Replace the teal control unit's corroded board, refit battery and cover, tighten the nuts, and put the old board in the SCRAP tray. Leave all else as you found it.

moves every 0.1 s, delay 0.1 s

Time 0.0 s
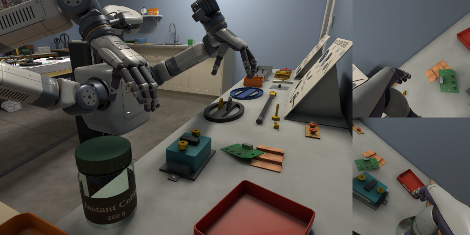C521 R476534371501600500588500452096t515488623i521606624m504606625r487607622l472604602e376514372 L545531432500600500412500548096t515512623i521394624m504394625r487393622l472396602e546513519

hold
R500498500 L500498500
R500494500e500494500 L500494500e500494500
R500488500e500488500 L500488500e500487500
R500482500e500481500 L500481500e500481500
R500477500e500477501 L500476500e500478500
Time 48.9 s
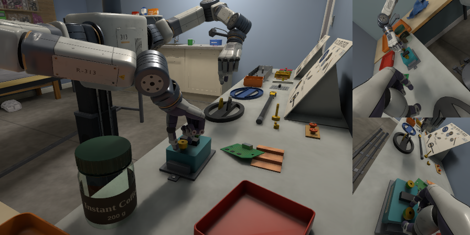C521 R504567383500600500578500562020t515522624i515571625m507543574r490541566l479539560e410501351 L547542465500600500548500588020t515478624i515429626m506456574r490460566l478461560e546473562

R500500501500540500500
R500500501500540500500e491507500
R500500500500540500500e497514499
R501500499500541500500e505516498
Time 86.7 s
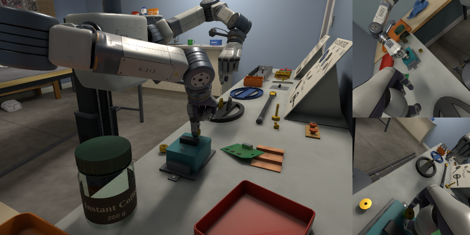C521 R515567403500600500519500598011t516528624i516564625m507545562r490543556l478542550e439502353 L547542465500600500548500588020t515478624i515429626m506456574r490460566l478461560e546473562

R500499500500439500500e549502521
R500499501499440500500e550495525
R500500500499439500500e545492526
R500499500499439500500e540491526
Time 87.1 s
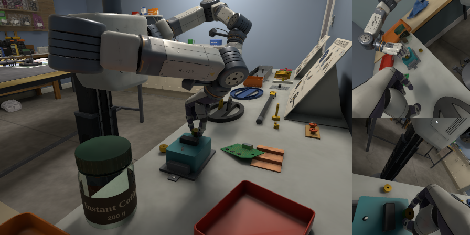C521 R515567403500600501442500581011t516528624i516564625m507545562r490543556l478542550e457504360 L547543465500600500548500588020t515478624i515429626m506456574r490460566l478461560e546474562

R500498500499439500500
R501498500499439499500e527480523
R501497500499439499500e521476520
R501497500498442499500e516468519
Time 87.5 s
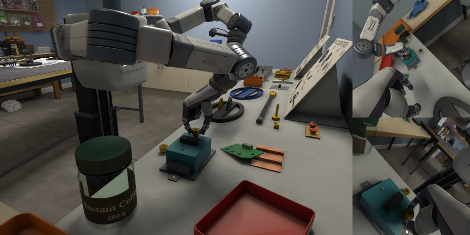C521 R515566403500600501401500513011t517528624i516564625m507545562r490543556l478542550e471501368 L547542465500600500548500588020t515478624i515429626m506456574r490460566l478461560e546473562

R501497500498449499500e509474513
R501497499499462499500e503489505
R501497499499479499500
hold
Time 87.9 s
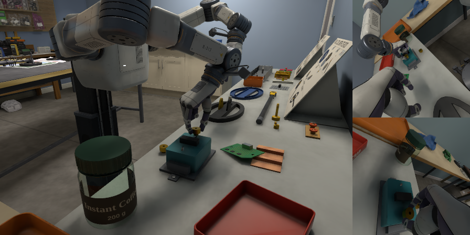C521 R514565403499600501415500448011t517528624i516564625m507545562r490543556l478542550e475492373 L547542465500600500548500588020t515478624i515429626m506456574r490460566l478461560e546473562

hold
hold
R500500499500500500500
hold
R500500500500501500500 L499500498
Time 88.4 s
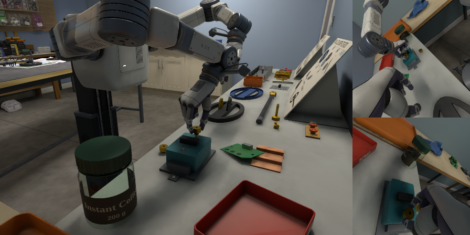C521 R515565403500600500418500442011t516528624i516564625m507545562r490543556l478542550e475492373 L547542465500600500548500588020t515478624i515429626m506456574r490460566l478461560e546473562

R500498500500505500500e501492503 L496502492
R500495499500512500500e501488504 L492504483
R500490497500522500500e498489501 L485507470
R501487492500532500500e493495495 L480509457
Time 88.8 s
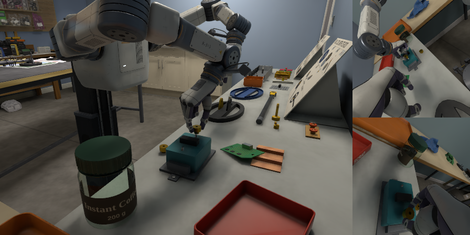C521 R515564403500600500413500451011t516528624i516564625m507545562r490543556l478542550e475490373 L545543461500600500548500588020t515478624i515429626m506456574r490460566l478461560e546473559

R502485481500541500500e488500489 L474512446
R503487469500547500500e483503484 L472513440
R503491456500551500500e476506479 L470513438
R504495448500553500500e475508479 L471513438
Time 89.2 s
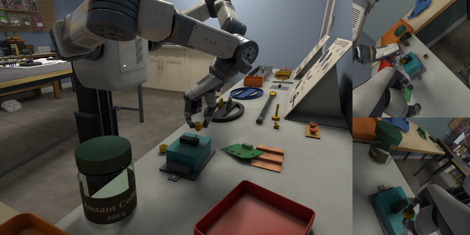C521 R516559395500600500400500505011t516528624i516564625m507545562r490543556l478542550e470489370 L534548441500600501548499588020t515478624i515429626m506456574r490460566l478461560e549469539

R504499444500555500500t500516495e473510479 L470513438
R504506446500554500500e477512482 L471513439
R504515449500553500500e475520482 L471513439
R503525455500553500500e475522483 L472514441
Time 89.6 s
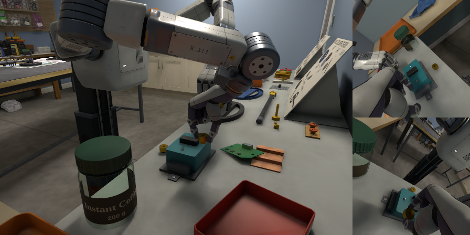C521 R517559373499600500430499571011t515528624i516564625m507545562r490543556l478542550e461493363 L522553417500600501548499588020t515478624i515429626m506456574r490460566l478461560e546469513

R503535462500552500500 L473514444
R502540471499546500500 L478514453e486520456
R502538479499537499500 L483514466e492523469
R501532487499526499500 L490516479e498524481
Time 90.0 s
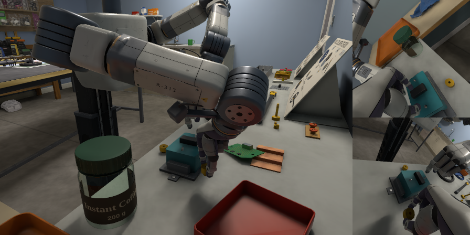C521 R517573359499600501489499599011t515528624i516564625m507545562r490543556l478542550e452502357 L511559397500600501548499588020t515478624i515429626m506456574r490460566l478461560e539475491

R501523494499515499500 L496517490e502522491
R501515498 L499517497e505520497
R501509500 L501515501e505515500
R501505500500500499500 L501512501e504512500
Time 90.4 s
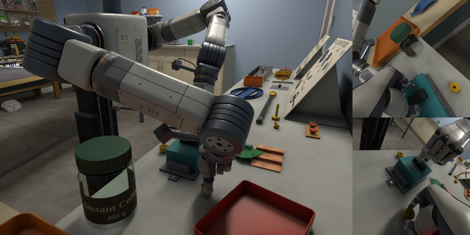C521 R517581356499600500508500600011t515528624i516564625m507545562r490543556l478542550e447507355 L509565393500600501548500588020t515478624i515429626m506456574r490460566l478461560e539484486

Rt503516495 L500509500e504512501
R499501500500500500500 L500505500
hold
hold
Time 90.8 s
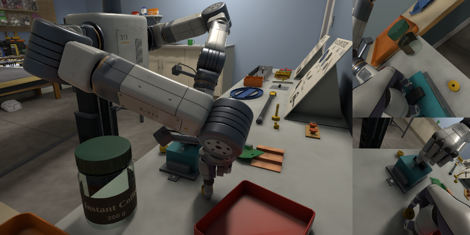C521 R517582356500600500508500600011t515528624i516564625m507545562r490543556l478542550e447508355 L509568393500600500548500588020t515478624i515429626m506456574r490460566l478461560e540488486

hold
Rt502514497i502485496 Lt500496500i500504500
Rt501506499i501494499 Lt500495500i500505500
Rt500499500i500501500 Lt500495500i500506500
Rt500498500i500503500 Lt500495500i500506500
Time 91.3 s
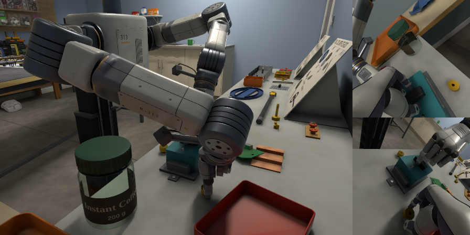C521 R517582356500600500508500600012t516527624i516564626m507545562r490543556l478542550e448507355 L509568393500600500548500588016t515475624i515432626m506456574r490460566l478461560e540488486

Rt500496500i500505500 Lt500496500i500506500
Lt500496500i501506500
Rt500498500i500504500m500499502r500499502l500499501 Lt500497499i501504499r500500499l501500499
Rm500499506r500499504l500499503 Lt500492497i501508497m500500498r500500498l501499498
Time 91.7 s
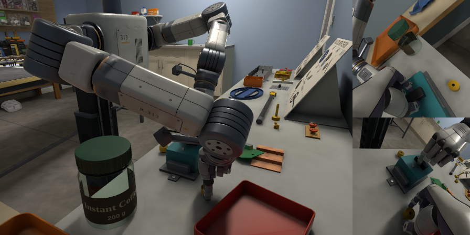C521 R517582356500600500508500600018t516524624i516569626m507545562r490543556l478542550e448508355 L510568393500600500548500588010t515472625i515436626m506456574r490460566l478461560e540488486

Ri499501500m500500507l501498506 Lt501488496i502512496m500500497r500500497l501500497
Rt499499500m500500506r500499506l501499504 L500499500m500500497r500500497l501500497
Rm500500506 L500497500m500500497r500500497e502503502
R500497500t500499500m500500502r500499505l500500502 L500493500i501511496m500500497r500500497l501500497e503503503
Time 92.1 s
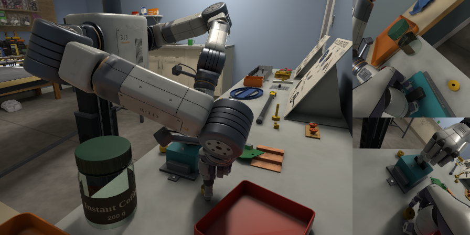C521 R517582356500600500508500600019t515523624i515571626m507544570r490541561l478540556e448508355 L510568393500600500548500588009t515470624i516437626m506456572r490460563l479461557e540488486

R500494501m500500502r500500502 L500489500m500500497r500500497e503501504
R500488502500503500500m500500502r500500502l500500502 L501485503
R499484505500508500500 L502484507m500500497r500499497l500500498
R497480511500518500500l501500501 L505485516e505484516
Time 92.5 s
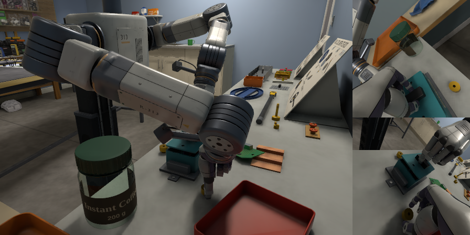C521 R517580356500600500509500600020t515522624i515571626m507543573r490540565l478540558e447506355 L510565393500600500548500588009t515470624i516437625m506456568r490460560l479461554e541488488

R495478517500528500500l501500501 L508488527m500500497r500499498l500499498e509483525
R493477524500540500500 L513491541
R493478530500548500500l500499501e445477492 L517493552m500500497r500499498l500499499
R493481531500547500500 L518496553
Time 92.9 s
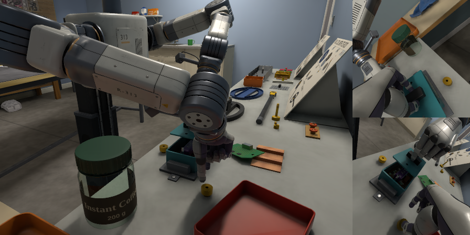C521 R516572362499600500542501591020t515522624i515571626m507543574r490540566l479540559e433501352 L513560402500600500548500588009t515470624i515437625m507456565r490459558l479460552e545482497

R494484528500541499500 L515498546
R495486524500537499500 L513498540m500499499r499498499l500499499
R495490520501533500500 L512499535
R495492519501530500500 L511498532
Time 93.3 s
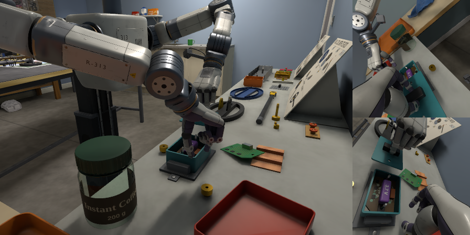C521 R514566373500600499585501552020t515522624i515571626m507543574r490540566l478539560e417492351 L520558421500600500548500588009t515470624i515437625m507455563r490458556l478459551e550479515

R495494519501528500500e493490502 L511498531
R496494519500528500500e494503499 L510498531
R496497519500530500500e498512497 L511499533
R495500519500533500500e506515497 L513499537
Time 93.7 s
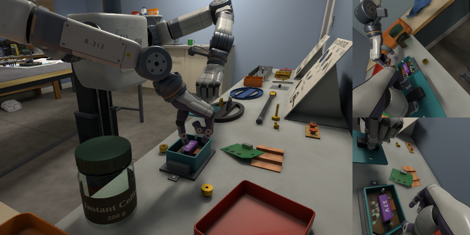C521 R512563381500600500599501516020t515522624i515571626m507543574r490540566l478539560e414488352 L524558434500600500548500588009t515470624i515437625m507455562r489457556l478459551e552478528

R495502521500534500500e515517497 L514498540
R496506521500534500500e525514498 L515497543
R497511520500531499500 L514498543e496515549
R498515514500522499500 L512498535e495514540
